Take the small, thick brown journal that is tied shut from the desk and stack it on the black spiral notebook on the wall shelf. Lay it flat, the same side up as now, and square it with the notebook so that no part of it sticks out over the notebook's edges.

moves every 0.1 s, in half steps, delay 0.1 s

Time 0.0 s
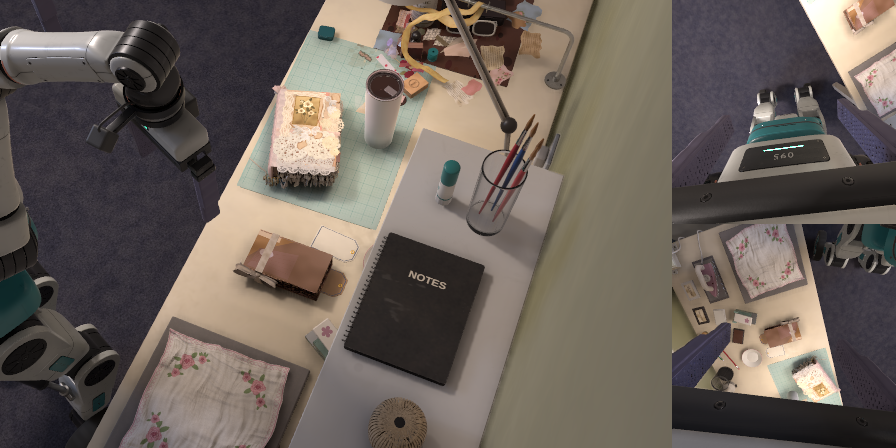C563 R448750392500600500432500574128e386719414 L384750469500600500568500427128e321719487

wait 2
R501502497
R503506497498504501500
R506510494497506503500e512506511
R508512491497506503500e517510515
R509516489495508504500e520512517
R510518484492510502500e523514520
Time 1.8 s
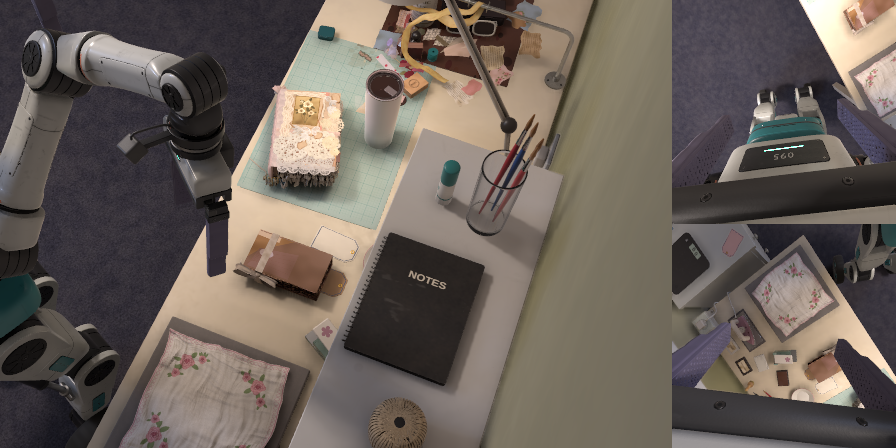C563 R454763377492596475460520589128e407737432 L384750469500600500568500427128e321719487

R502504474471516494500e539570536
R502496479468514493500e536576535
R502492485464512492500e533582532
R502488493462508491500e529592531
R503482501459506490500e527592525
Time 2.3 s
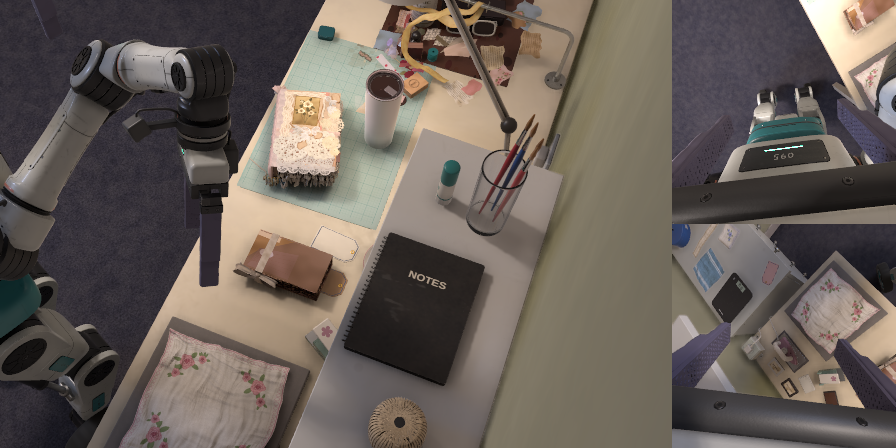C563 R455764371492585448475548584128e417756441 L384750469500600500568500427128e321719487

R504478511457502490500e523596520
R505476522455498491500e517602515
R506476532453494492500e512604511
R508478546453490490500e502608506
R508482558453486490500e498608501
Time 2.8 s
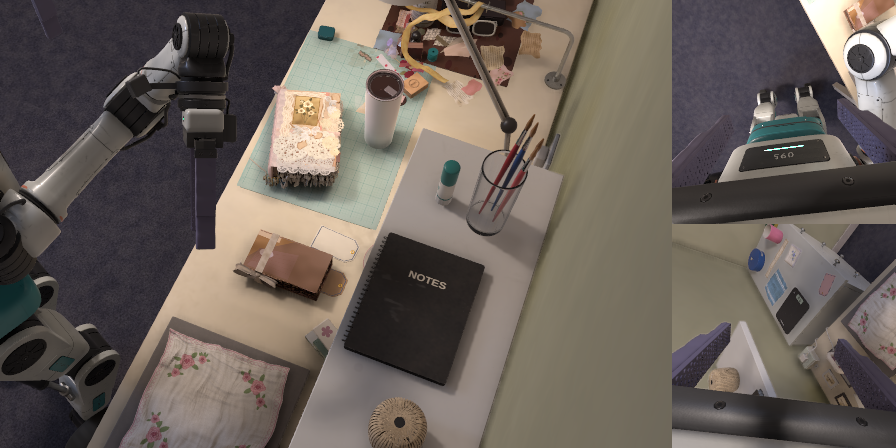C563 R456758375500557418482581556128e423784447 L384750469500600500568500427128e321719487

R509486568451484492500e492608494
R510494579452480494500e484604490
R508504592453474498500e478606484
R506512599451472499500e472604477
R505526603454470500500e466600471
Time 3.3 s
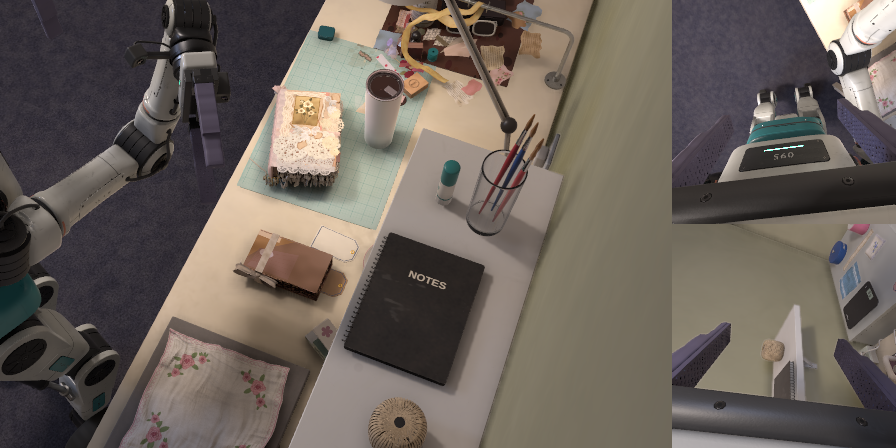C563 R459755396521514403482598510128e419815445 L384750469500600500568500427128e321719487

R510544604458466507500e464594465
R520564603462462512500e462588460
R528584596466458519500e462582451
R533604590469458527500e462576445
R529620585470460530500e461570443
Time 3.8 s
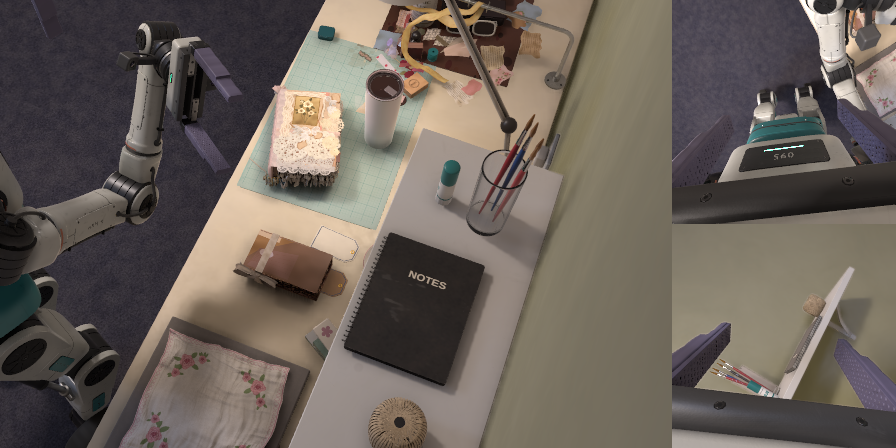C563 R463770424554480418480591464128e409841434 L384750469500600500568500427128e321719487

R521630581471460534500e459564442
R511636576472460536500e456556440
R500644567474464538500e458548440
R495652552475468541500e460542439
R494658533475472546500e462536439
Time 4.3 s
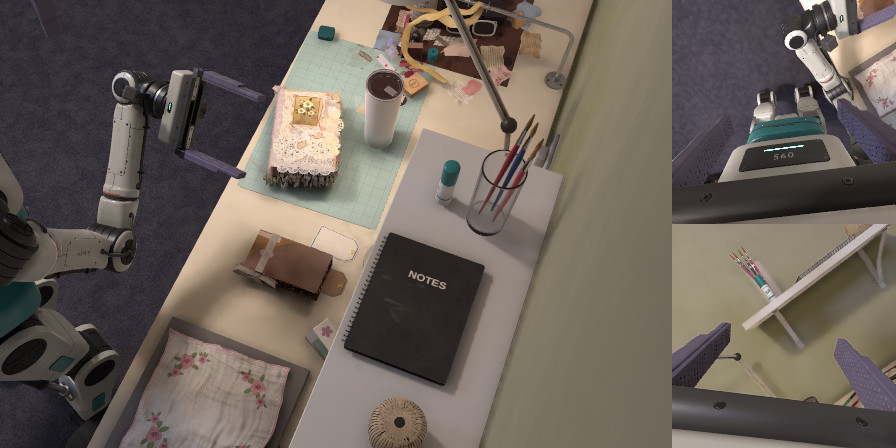C563 R468806446586484451474568432128e397858417 L384750469500600500568500427128e321719487

R490660516475478546500e466530437
R487660498475484546500e471524440
R483652485476488545500e474518443
R480636475478490543500e477512448
R476620472481492540500e481510454
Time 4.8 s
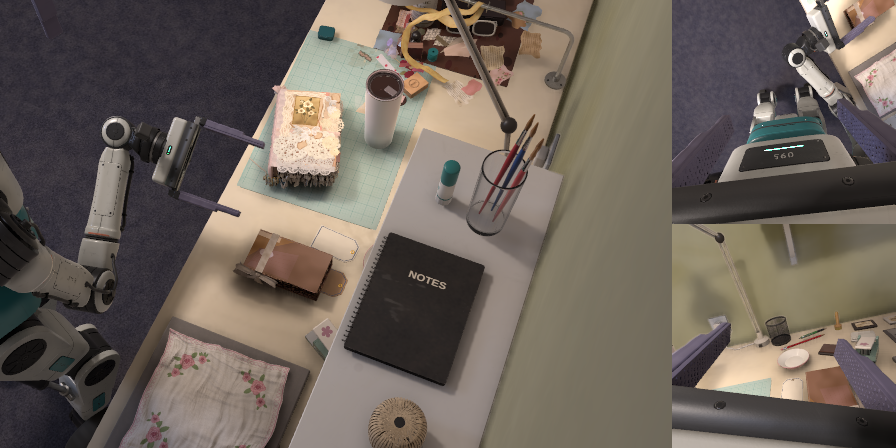C563 R464850450594514470467535413128e388866400 L384750469500600500568500427128e321719487

R474604470484494535500e483508459
R475588472486496528500e485506465
R475572474489496524500e487502471
R478556478490496520500e490502476
R482542483492498515500e493502483
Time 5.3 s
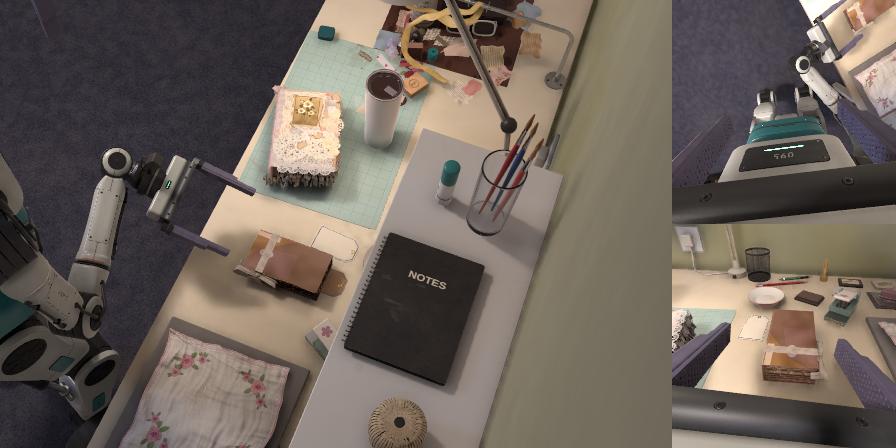C563 R457878442588537471465511407128e384867389 L384750469500600500568500427128e321719487

R488528489495500510500
R494514495497500505500
R499504498
hold
hold
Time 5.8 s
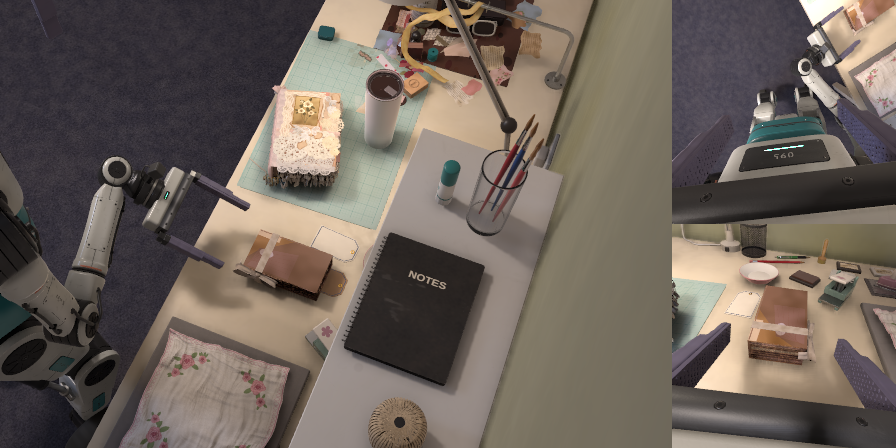C563 R455884439586543471466503406128e382868386 L384750469500600500568500427128e321719487

R508504498501500502500
R518512492501502504500e492500502
R535520485500502506500e490500503
R546528481499502509500
R552534477499502509500
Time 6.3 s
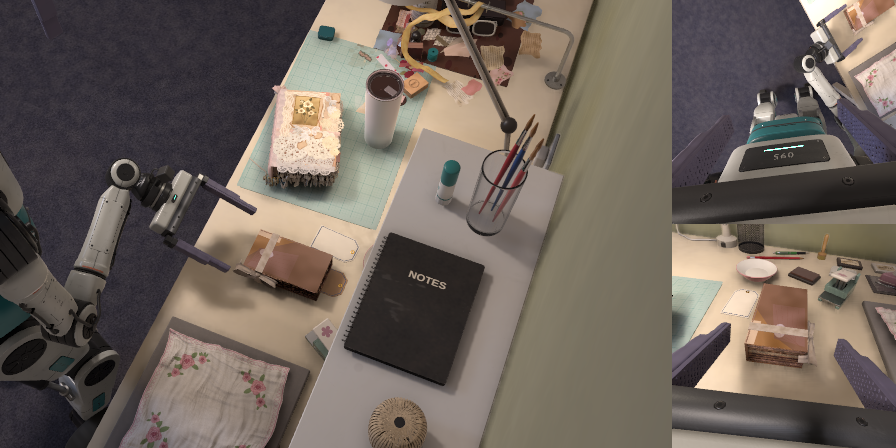C563 R459887437584545470465503406128e381868386 L384750469500600500568500427128e321719487

R554536477500502508500
R548536481
R543534482501500502500
R533528485
R526522490500500500460
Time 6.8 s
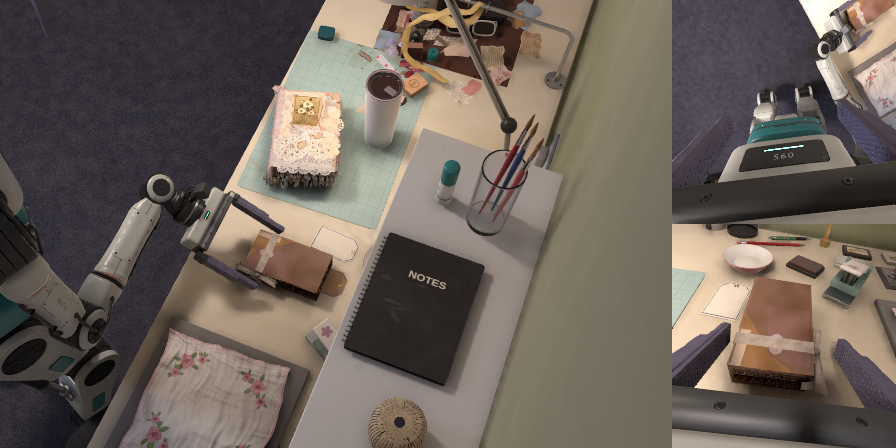C563 R473897431581550468463500407128e386867385 L384750469500600500568500427128e321719487

R518514492500500500460e515498495
R511508496500500500460
R504504499500500500460
R500504500500500500490
R500504500500500500490
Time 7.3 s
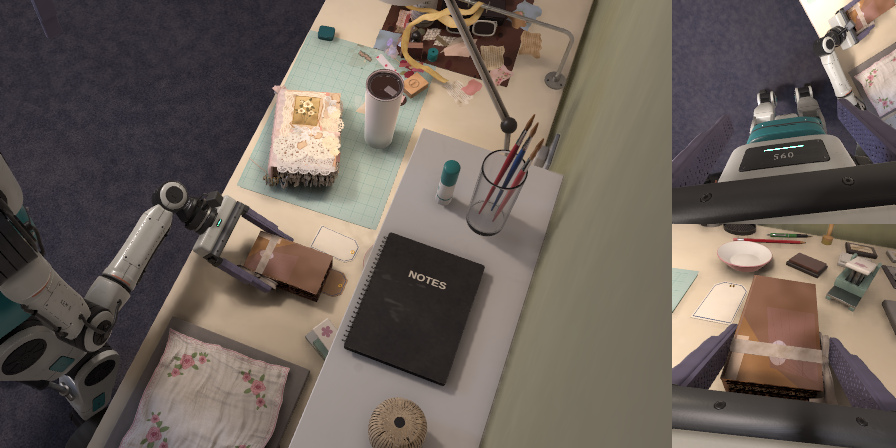C563 R477900430581550468463500407107e389867384 L384750469500600500568500427128e321719487

R500504500500500500490
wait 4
R500496500
R498486501
R496468501
R494452502
R496436499500498500500e508498498
R497424499e513496496
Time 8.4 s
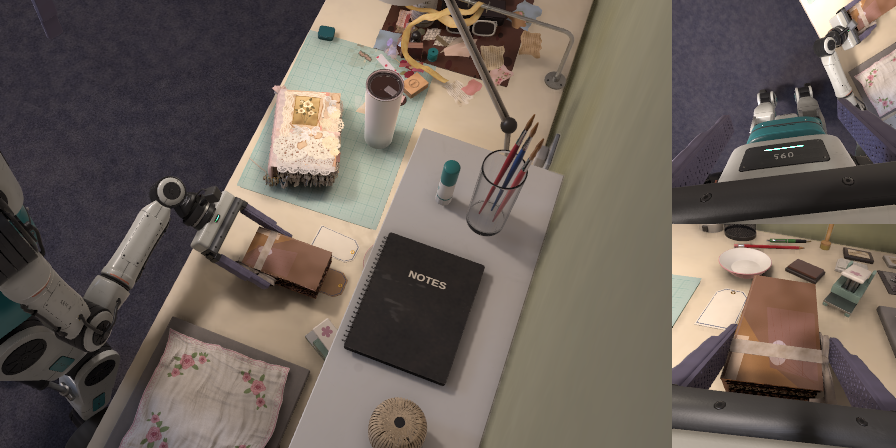C563 R476894430580550468463500407107e389867384 L384750469500600500568500427128e321719487

R501416496499496498500e516496499
R506408492499494498500
R509402489499492498500e504500511
R511400488499492498500e492502528
R512400486499492498500e482502543
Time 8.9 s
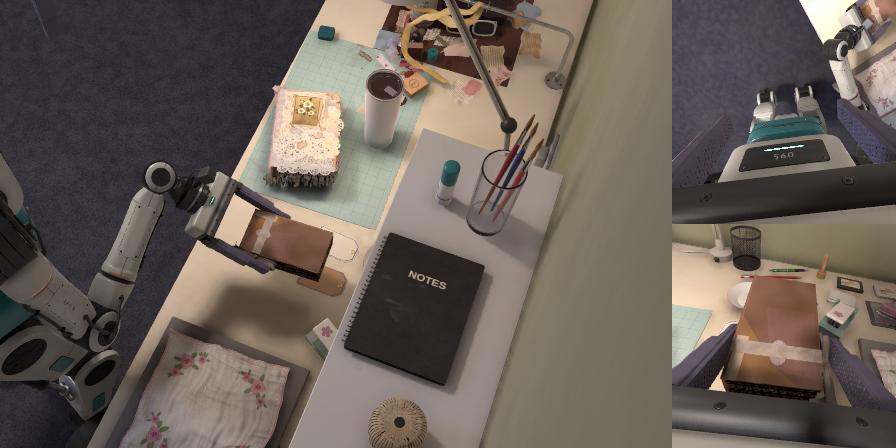C563 R477870428582551473468500405107e392866385 L385750469500600500568500427128e321719487

R514398483499492498500e491498551
R514398483499490498500e498494561
R514398483499490498500e501490577
R512398484499492498500e509480587
R512396484497492499500e524470591
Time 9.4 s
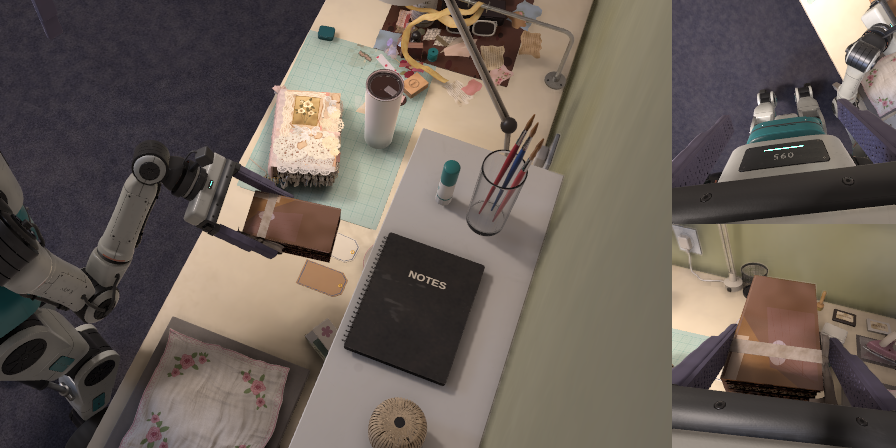C563 R481843424584551481477501403107e390865401 L385750469500600500568500427128e321719487

R512398484497490499500e540458586
R514398485499490498500e547448584
R514398485499490498500e559436576
R512398486499490498500e561424573
R512396484499490498500e557410574
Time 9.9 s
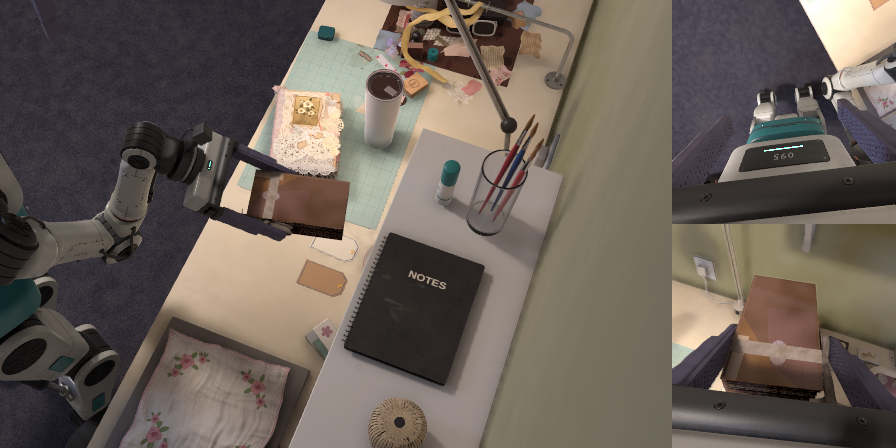C563 R484815419585551489487500401107e403851425 L385750469500600500568500427128e321719487

R512396484499492498500e553400569
R512396486499492498500e548390560
R512396484499490498500e540384553
R512396484499490498500e533380540
R511400482501490496500e525380528
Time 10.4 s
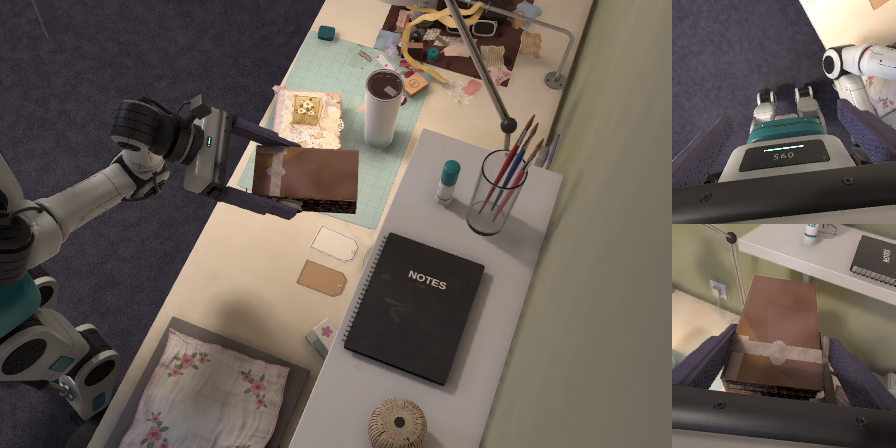C563 R488787415586552497496500400107e417821443 L385750469500600500568500427128e321719487

R514414477501486496500e521388514
R518428469499482498500e518392505
R521446460499478498500e517394493
R523462453501474497500e516398484
R525478446501472497500e520404471
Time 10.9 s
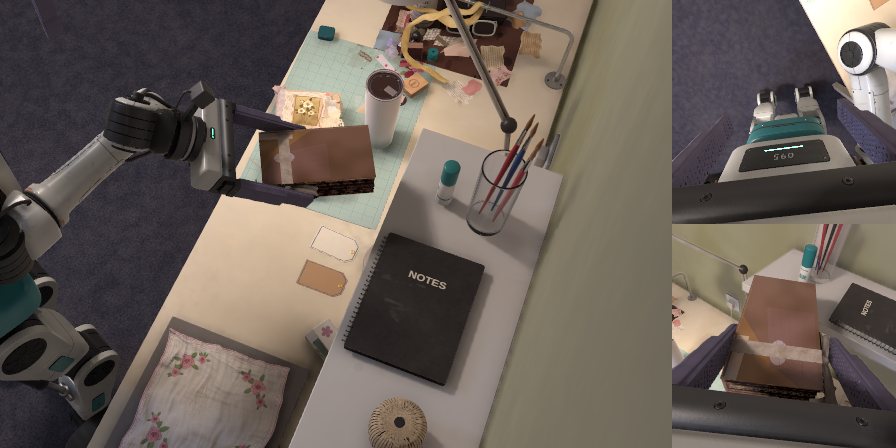C563 R492765407585551511512500401107e424789446 L385750469500600500568500427128e321719487

R525492440499470498500e524406457
R526498437499468498500e526406442
R524498436499466498500e525406427
R524498436499466498500e525414414
R524498436499468498500e522422405
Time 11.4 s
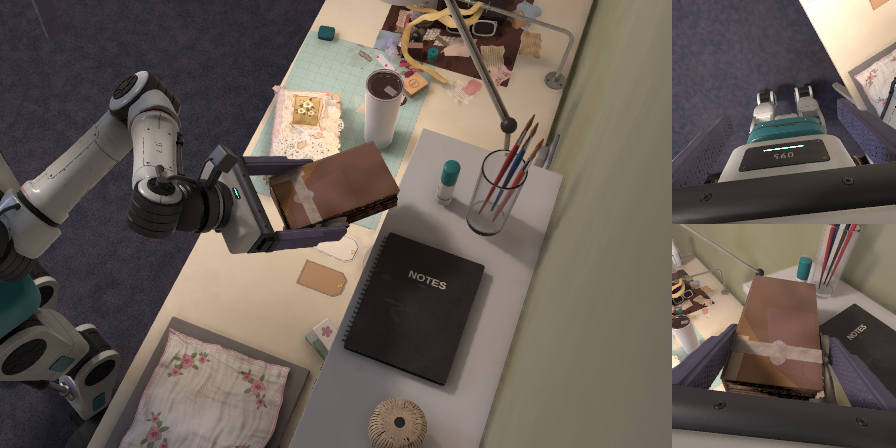C563 R499763391578551537543501409107e431762432 L385750469500600500568500427128e321719487

R523498440499468498500e516432398
R522498443499470498500e509444396
R517498448499476498500e506460406
R514498458500482500500e504474421
R510498472500486500500e501484443
